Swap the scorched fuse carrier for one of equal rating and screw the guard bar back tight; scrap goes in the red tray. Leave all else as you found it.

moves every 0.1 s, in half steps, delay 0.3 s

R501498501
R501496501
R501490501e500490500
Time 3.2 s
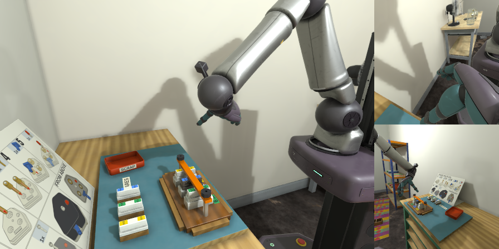C519 R521552413469568567588493547096t515488623i521606624m504606625r487607622l472604602e573468399

R501478501e500478500
R503466503e500464500
R503452503e500454500
R503442503e503446500
R501432501e506442500
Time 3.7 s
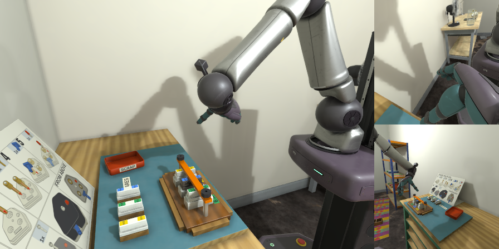C519 R521550413469568567588493547096t515488623i521606624m504606625r487607622l472604602e573467399

R501432501e506440500
R501436501e503442500
R501440501e500442500
R501442501e499442501
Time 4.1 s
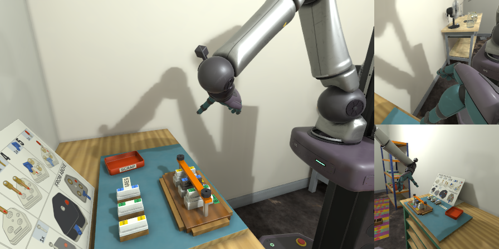C519 R521540413469568567588493547096t515488623i521606624m504606625r487607622l472604602e574457399

R501444501e497442500
R503442503e499442501
R503440503e500442500
R503442503e500442500
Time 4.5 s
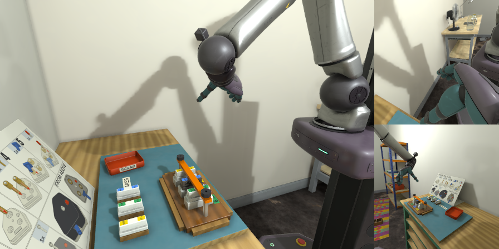C519 R521532413469568567588493547096t515488623i521606624m504606625r487607622l472604602e574450399

R501440501e500442500
R501442501e497442500
R501442501e497442500
R501440501e500442500
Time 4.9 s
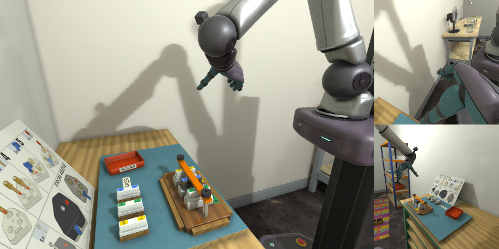C519 R521523413469568567588493547096t515488623i521606624m504606625r487607622l472604602e574441399

R503444503e500444500
R504444501e500444500
R504442501e500444500
R501444501e500444500
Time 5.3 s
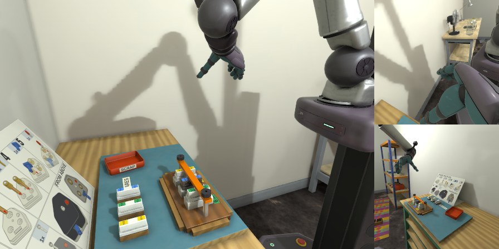C519 R521514413469568567588493547096t515488623i521606624m504606625r487607622l472604602e574432399

R501444501e500444500
R501444501e497444500
R501442501e499442501
R503444503e497442500
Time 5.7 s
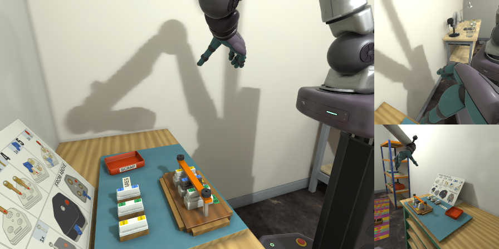C519 R521505413469568567588493547096t515488623i521606624m504606625r487607622l472604602e574423399

R503450503e494444500
R503462503e493454499
R501476501e494470500
hold
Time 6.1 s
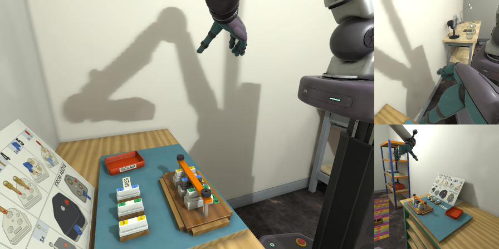C519 R521496413469568567588493547096t515488623i521606624m504606625r487607622l472604602e574415399

hold
hold
hold
hold
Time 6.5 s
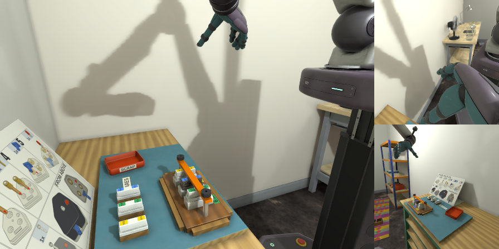C519 R521493413469568567588493547096t515488623i521606624m504606625r487607622l472604602e572409399

Ri501500500r500492501l500499501
Ri502500500m501500500r500462496l502480507
Rm502500500r502437471l505448498
Rm502500500r502446450l507437471
Ri501500500r502473451l505458452
Rr501495472
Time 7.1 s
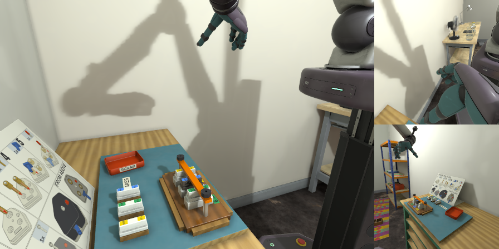C519 R521493413469568567588493547096t515488623i522605624m504606625r487582621l473592607e573409399

Rl500500482
hold
R496496513503494497500t500511501i500485501m500488500r500500499l501500498
R485494531507480493500t500512501
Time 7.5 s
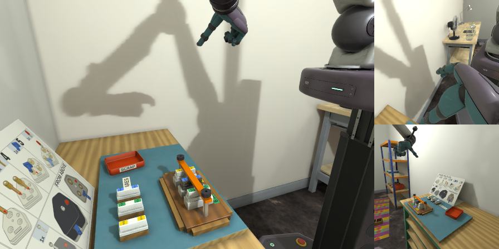C519 R521493413469568567588493547096t515488623i524605624m506606625r490540568l478539563e573409399

R470492552514466486500t500513501i500487500m500488500
R458492569519452482500t500512500i500490500m500488500
R448492573523442478500t500513500i500488500m500488500
R443494570524438476500t500512500i500488500m500488500
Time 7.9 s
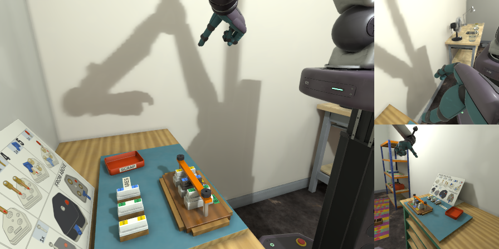C519 R519492415467567566585491552080t515498624i524591626m506596625r490540567l479539560e573409399

R440498562526436475500t500511500i500488500m500488500
R439502552524434473500t500510500i500495500m500489500
R440508539526434472500i500496500m500495500
R443512528524434473500t500502500m500496500
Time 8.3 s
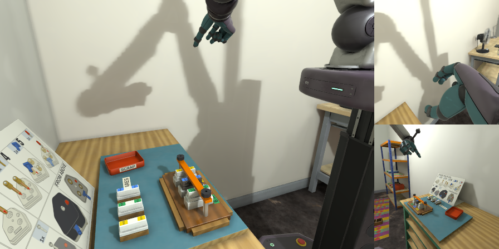C519 R509491427454564562561472574049t515514624i524576626m506580625r490540567l479539560e574408401

R449516516524434473500t500499500m500499500
R452522508523434472500t500507499i500495499m500495499r500500498l500501499
R456528498522434471500t500501500i500499500m500499500r500500499
R461534488522434471500t500508499i500496499m500496499r500500499
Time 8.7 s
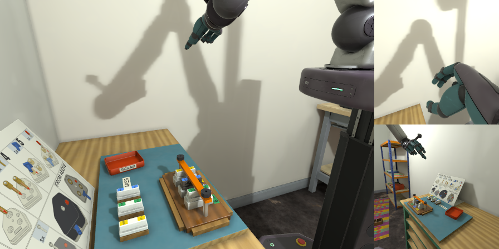C519 R500492431445564554532457584038t515520624i524573626m506573625r490540567l479539560e575408403

R466542480522434471500t500498500i500502500m500502500r500500501
R475548471520436472500
R483554466519436471500
R492558460519436471500
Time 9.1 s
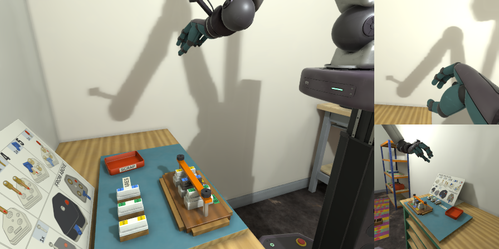C519 R493497431438567541494444583030t515524624i524569625m506570625r490540565l479539559e576407404

R501562455517434469500
R509568449519434468500
R520574444517434469500
R530578440517436469500e480512525
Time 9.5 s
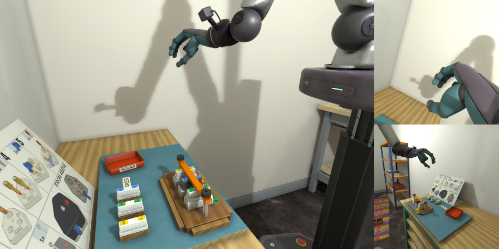C519 R489507424438574525454440565036t515521624i524572625m506572625r490540566l479540559e574408406

R543582438516436468500
R555586436516436468500
R559580440513440470500
R556570448510448473500
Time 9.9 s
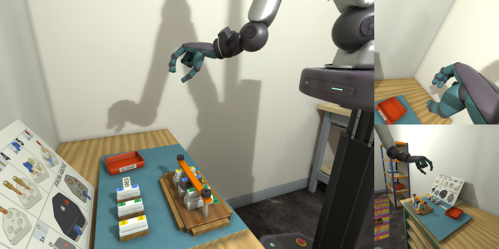C519 R492518415444582514429444542036t515521624i524572625m506572625r490540566l479540559e572409408

R543550461507462482500
R527530479504476487500
hold
hold
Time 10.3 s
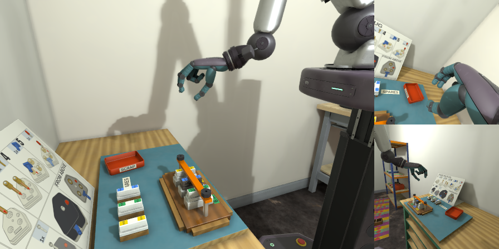C519 R501530406455589505412455513036t515521624i524572625m506572625r490540566l479540559e569412412

R503498500
hold
hold
hold
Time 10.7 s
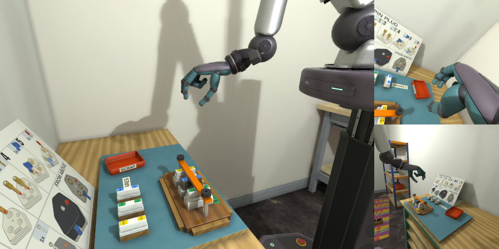C519 R503533404458591503409458506036t515521624i524572625m506572625r490540566l479540559e567412413

hold
hold
hold
R504498501
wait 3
R501498501
hold
hold
R497516500499502496500
R490534498497504489500
R479564496497506477500
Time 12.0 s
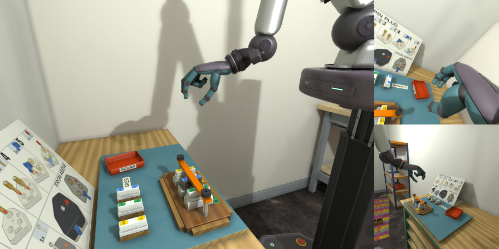C519 R503533404458591503409458506036t515521624i524572625m506572625r490540566l479540559e568412413

R469586494498508469500
R463602491495508463500
R461612491495510460500
R461614491495510460500
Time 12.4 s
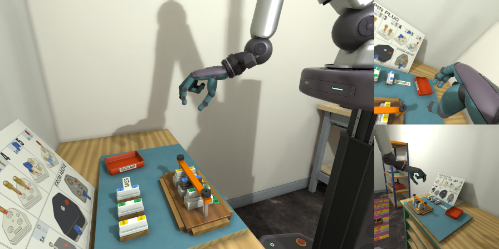C519 R502539403465594503407465508036t515521624i524572625m506572625r490540566l479540559e565414413

R463610491495510460500
R469594491496508467500
R476572493496506473500
R486544497499504484500
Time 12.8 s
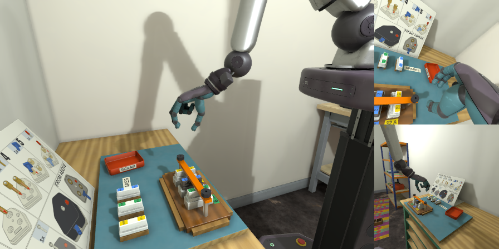C519 R495559402488599501402488514036t515521624i524572625m506572625r490540566l479540559e550426410

hold
R499506501500502497500
hold
hold
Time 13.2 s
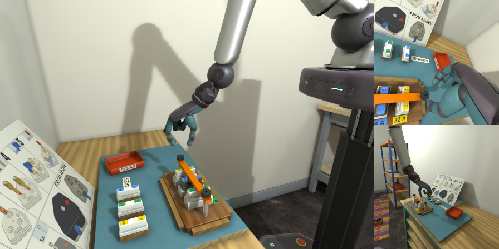C519 R492568401499600500401499517036t515521624i524572625m506572625r490540566l479540559e545431406

hold
hold
R503516503
R503534503
R503548503
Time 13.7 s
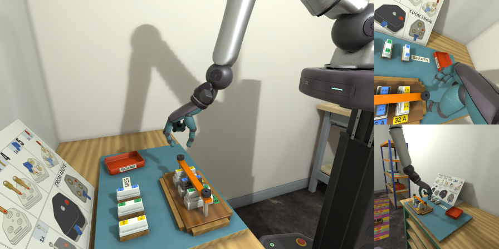C519 R492568401500600500402500518036t515521624i524572625m506572625r490540566l479540559e544432405

R503552503
R503546503
R504540501
R503526500
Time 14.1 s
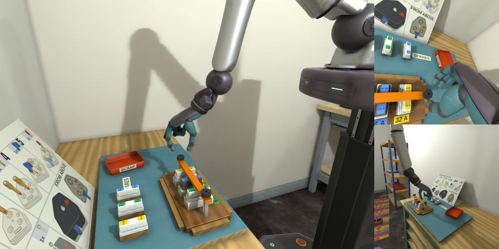C519 R492573401500600500402500518036t515521624i524572625m506572625r490540566l479540559e542436406

hold
R501504501
Rt500505500i500495500m500495500
Rt500512500i500489500m500489500
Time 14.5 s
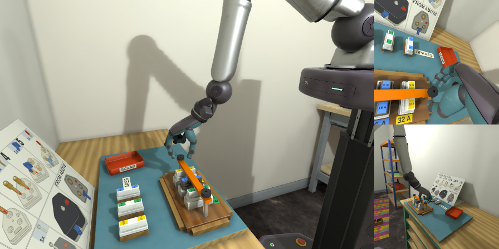C519 R493580401500600500402500518036t515521624i524572625m506572625r490540566l479540559e538442408

Ri500489500m500489500
Rt500502500i500498500m500499500
Rt501502499i499500499m500501499r500500499
Rt501512495i499495497m500497497r500500497l500500498
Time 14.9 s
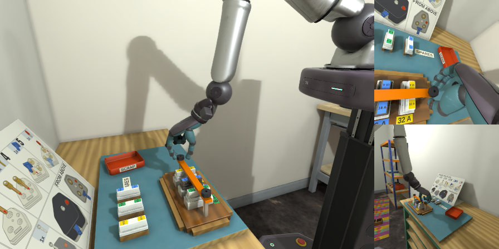C519 R492580401500600500402500518022t515528624i524566625m506565625r490540566l479540559e537442408

Rt502520492i498490496m500492496
Rt502518493r500500497l501500497
Rt502516495i498488497m500492497r500500497
Rt501511497i499490498m500494499r500500497l501501498
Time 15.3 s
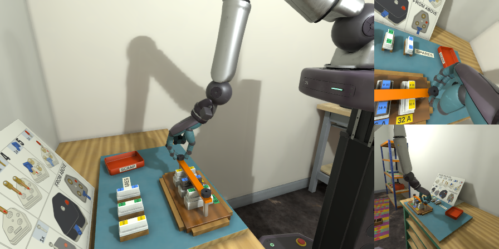C519 R493580401500600500402500518018t515532623i524566625m506564624r490540564l479540558e537442408

Rr500500497l500500498
Ri499491498r500500497l500500498
Rt502513496l500500498
Rr500501497l500501498
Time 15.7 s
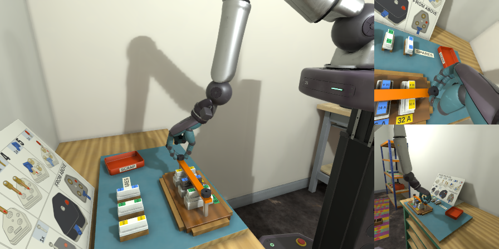C519 R492580401500600500402500518017t515532623i524565625m506563624r490540561l479540555e537442408

hold
R503498500500494500500
R501498501500462500500r500501499l500501498e506506567
R500500500500426500500
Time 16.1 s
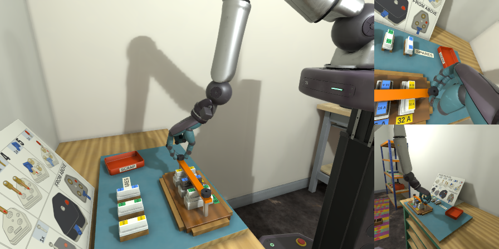C519 R492580401500600500402500518017t515532623i524565625m506563625r490540557l478541552e537442408

R501500499499396499500
R503500500497384500500r499502499
R504500499497380500500t502514495m500494497
R501500501499378501500t503517495i499490497m500493497e610648759
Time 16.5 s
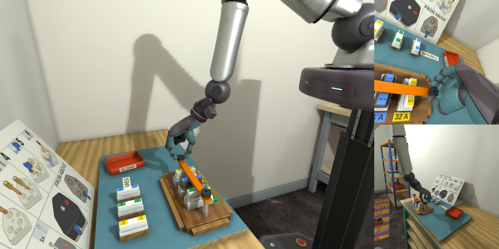C519 R492580401501600500400501496017t515532623i524565625m506563625r490541557l478542551e538443415

R500498503500380503500t505520493m500491496
R499496507500402503500t507521493i499490497
R500496506497436503500
hold
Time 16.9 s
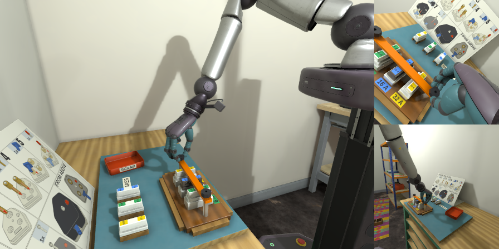C519 R492580401502600500422502437017t512531623i523563625m506563624r490543556l478542551e548453449

hold
R503498500t503513496i498492497m499495498
Rt503514495i498491497m499494498
Rt503516495i498490497m499493498
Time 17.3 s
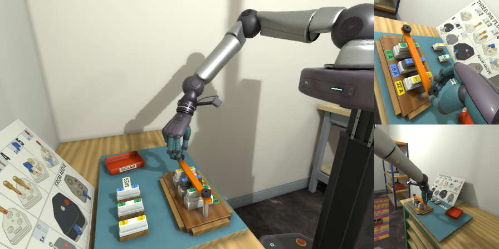C519 R492580402500600500449500414017t515532623i524565625m506563624r490543556l478542551e559474469

Rt501508498i500495499m500497499
R501498499t500499500i501500500m501500500
R500498497t500497500i500502500m501502500
R500496494t500496500i500504500m500504500
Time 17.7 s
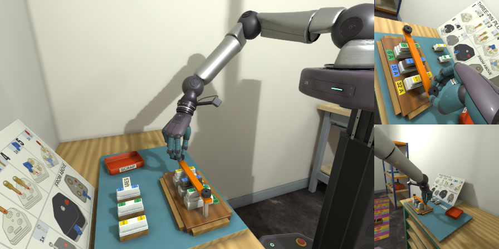C519 R492580402500600500450500414017t516532623i523566625m505563624r490543556l478542551e560476470

R499496493t500492500i500506500m500507500r500499502l500499502
R499496490i500504500m500507500r500499504l500499503
R499496490t500494501r501497505l501498506
R497496491m500502501r500499506l501499503
R487496493501506501500r500500504
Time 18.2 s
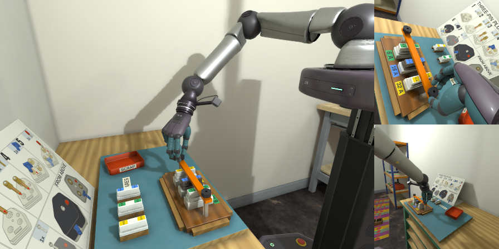C519 R492580401500600500450500414026t515527624i524570625m506568625r490542556l478542551e559475469

R469496497501512501500r500500504l500500502
R458498491501520501500r500500502
R454498481500524500500r500500502
R466498466500524500500l500500502
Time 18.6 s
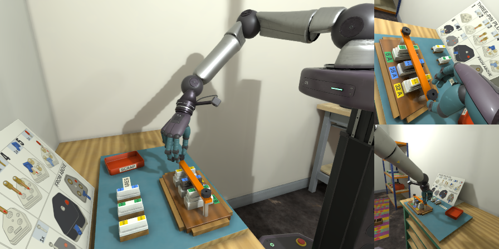C519 R491579400500600500449500414036t515521624i524572625m506572625r490540563l478540555e558475468

R485498453500526500500t500504499r500500501
R510498453500526500500t501505499
R536498462500526500500
R550498485500526500500t505503500
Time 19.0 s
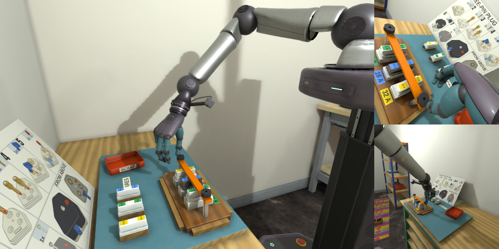C519 R484579398500600500440500420039t514518625i524572625m506572626r490541565l478540558e553471463

R551498512500526500500t505499501l501499501
R536498537500526500500
R515498553500526500500t501496501
R492498552500526500500t499496501
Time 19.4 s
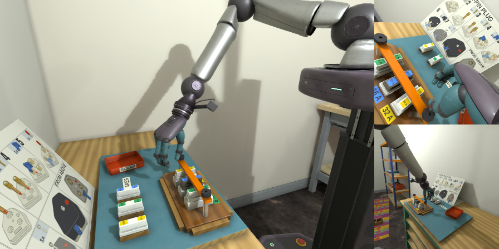C519 R488579392500600500428500430032t515525623i524572625m506572626r490540566l478540559e547458451

R471500548500526500500
R456500532501526501500t494497500
R449500511501524501500t494500499
R455498485501524501500t494503499
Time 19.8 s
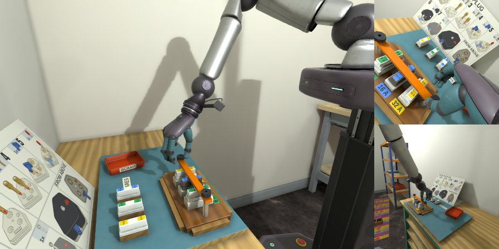C519 R491579398501600500420500440034t521523624i524572625m506572626r490540566l479539560e548454450

R468498464500524500500t497505499
R491496453500526500500
R515496452500526500500t502506500
R537498467500526500500t505504500
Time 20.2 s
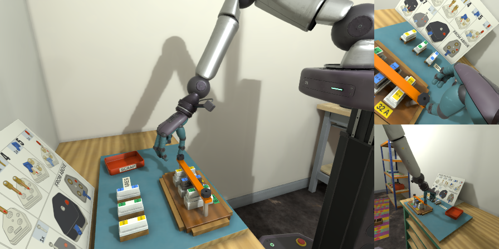C519 R484579402501600500413501451040t513517625i524572625m506572626r490540566l479539560e545452444

R551498489501526501500t508500501
R548498518501526501500t506497501
R538500541500526500500t504493501
R515500553500526500500t501493501
